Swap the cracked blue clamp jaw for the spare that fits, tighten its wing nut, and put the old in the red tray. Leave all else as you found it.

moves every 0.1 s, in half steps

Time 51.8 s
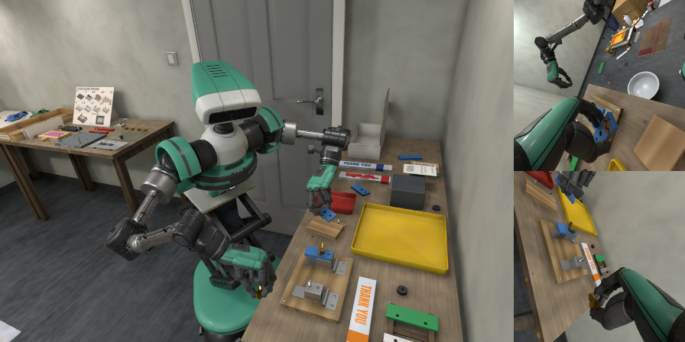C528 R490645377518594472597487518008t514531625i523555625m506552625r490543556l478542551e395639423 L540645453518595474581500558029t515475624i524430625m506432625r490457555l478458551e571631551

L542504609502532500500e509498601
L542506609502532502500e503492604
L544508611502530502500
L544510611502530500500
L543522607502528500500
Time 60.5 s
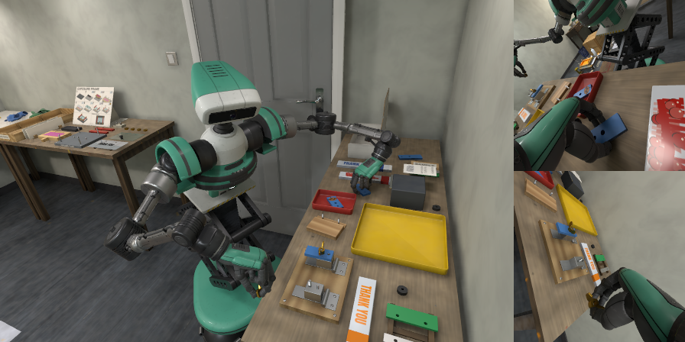C528 R490645377518594472597487518006t515531625i524556626m506548624r490543556l478542551e395639423 L590674519500600500593500538033t515479625i524431626m506431626r490460566l479461560e566628591

Rt504520493 Lt500496499i500502499m500502499
Lt501484496i499508498m500506498r500500498l500499499
L500500502t502473492i498513497m499511496r500500497l500500497
Lt503466488i498517495m499515494r500500497
Lr500500497l501500497
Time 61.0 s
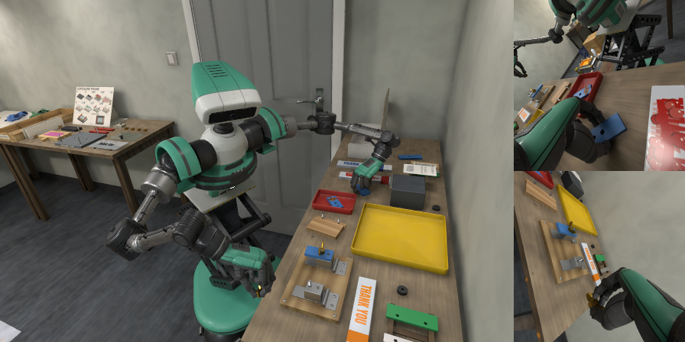C528 R490645377518594472597487518006t515531624i524556626m506548624r490543556l478542551e395639423 L590674519500600500593500538030t515477624i524432626m506431625r490460563l479461557e566628591

Li498518495m500516494r500500497
Lr500500497l501499498
Lr500500497l500500498
L500490500
L500476500r500499497l500500498
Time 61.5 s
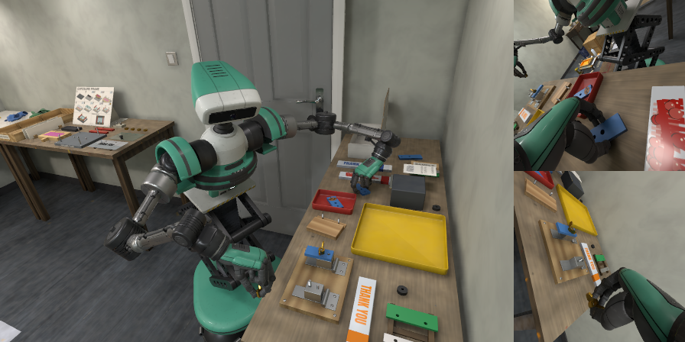C528 R490645377518594472597487518006t515531624i524556626m506548624r490543556l478542551e395639423 L590673519500600500593500538030t515477624i524432626m507431626r490460559l479461554e566628591

L496454499
L489436496500498498500
Rt504519494i497485494m500496498 L467424490497500493500t504468489i497518494r499499499l500499499
L440424484492500488500
L419430474488498486500
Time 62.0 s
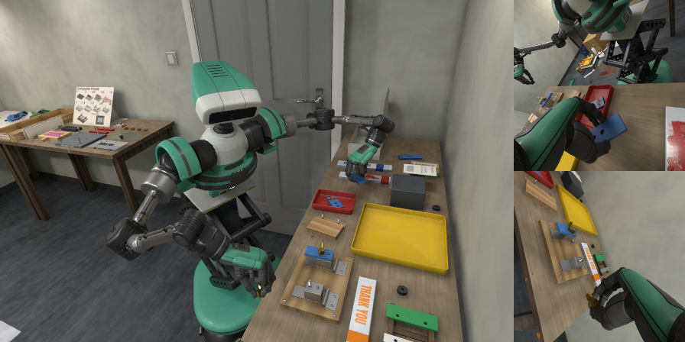C528 R490645377518594472597487518006t515531624i524556626m506549624r490543556l478542551e395639423 L582657517506600496592496538030t515477624i524432626m507432625r490458557l479459552e565624594

L411438461486496487500r500499499l500499499
L417448441485492491500
L426460424487488496500
L434470410486484500500
L442478401487482504500e522522441
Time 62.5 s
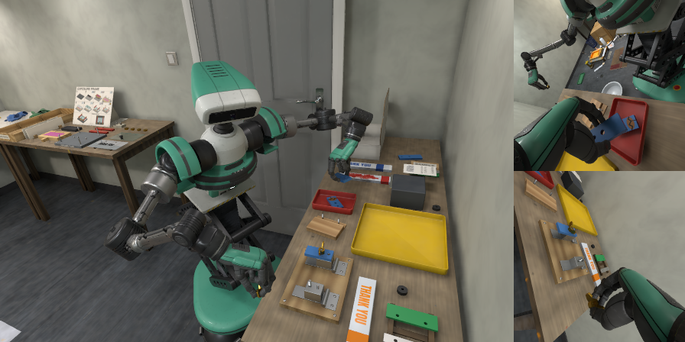C528 R490645377518594472598487518006t515531624i524556626m506549624r490543556l478542551e395639423 L563646499513598486588495547030t515477624i524432626m507432625r490458556l478459551e567624591

L446484398487482506500
L448486398487482504500
L449488396487482504500
L449486394487480504500
Ri496485493m499497498 L449490394489480506500
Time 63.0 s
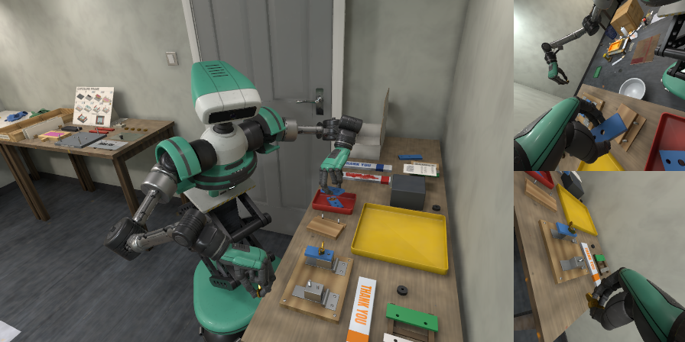C528 R490645377518594472598487518006t515531624i524556626m506549624r490543556l478542551e395638423 L551642472511597479579504561030t515477624i524432626m507432625r490458556l478459551e571630572

L451492394491480505500e503506411
L453496393495480505500e498500404
Rm500498499 L454496391499480506500e493498399
L454500391501480506500e483496396
L454502391503478507500
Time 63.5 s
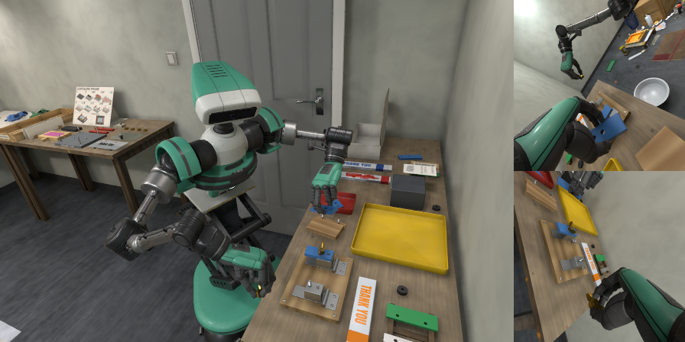C528 R490645377518594472598487518006t515531624i523556626m506549623r490543556l478542551e395639423 L539641445510597479567509573030t515477624i524432626m507432625r490458556l478459551e570631547

L456502389507478507500
L456506389511478508500
L458508387511478506500
L458510387513478506500
L460510388513478508500
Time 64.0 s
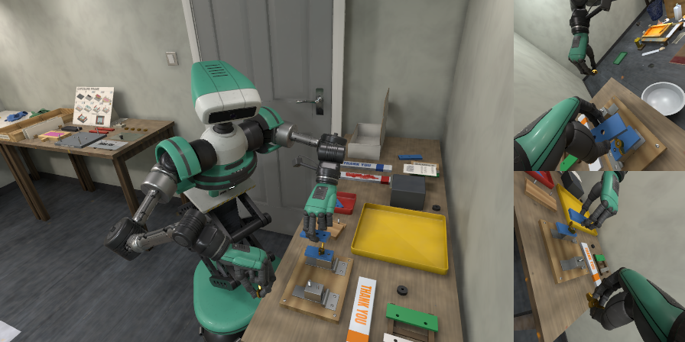C528 R490645377518594472598487518006t515531624i523556626m506549623r490543556l478542551e395638423 L528643417505600491552505585030t515477624i524432626m507432625r490458556l478459551e559626520

L460510388513480508500
L463520396511480506500
L465538409510484504500e409466428
L475548433506488503500e429472451
Ri497484493m500499500 L489546460e458486475
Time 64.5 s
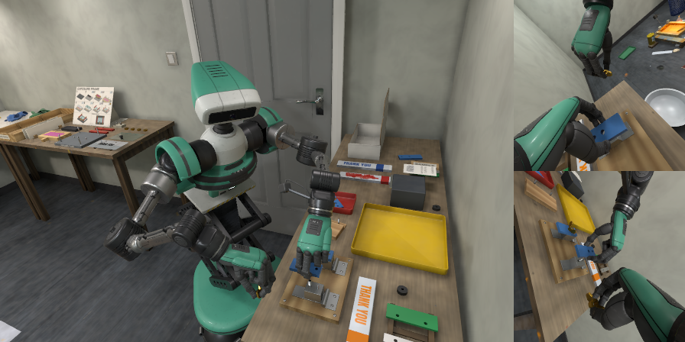C528 R490645376518594472597487518006t515531624i523556626m506549623r490543556l478542551e395639423 L520650395499600501540500592030t515477624i524432626m507432625r490458556l478459551e537618499

L499532484e485500491
L503516496e498502498
Le502500500
hold
L500500500
hold
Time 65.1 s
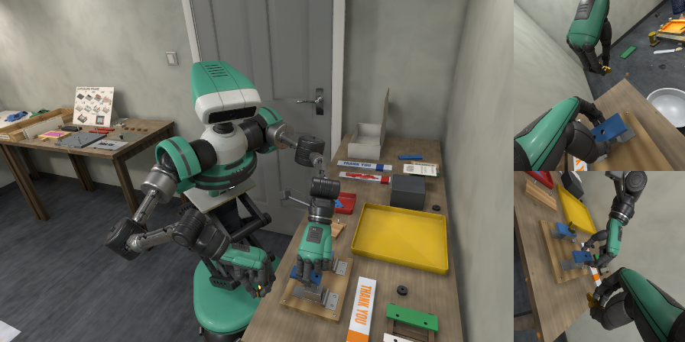C528 R490645377518594472597487518006t515531624i522556626m506549624r490543556l478542551e395638423 L520654394500600500540500592030t515477624i524432626m507432625r490458556l478459551e535618498

hold
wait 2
L502502500500498500500
L502506498500496500500
L502510498500496500500e502494500
L500510498e502492500
